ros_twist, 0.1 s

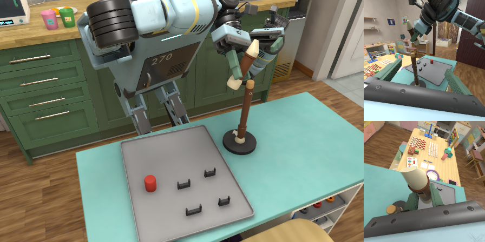R 532 -74 314, 73 -27 -63, 3 -91 42, 27. L 390 151 272, 33 -94 -7, -91 -30 -28, 110. Camera 930 -559 669, -62 46 -64, 60 80 0

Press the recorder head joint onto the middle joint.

right_twist: {linear: {x: -0.023, y: 0.084, z: 0.043}, angular: {x: 0.52, y: -0.28, z: -0.43}}
right_gripper: {position: 0.000}
left_twist: {linear: {x: 0.000, y: 0.000, z: 0.000}, angular: {x: 0.00, y: 0.00, z: 0.00}}
left_gripper: {position: 0.110}
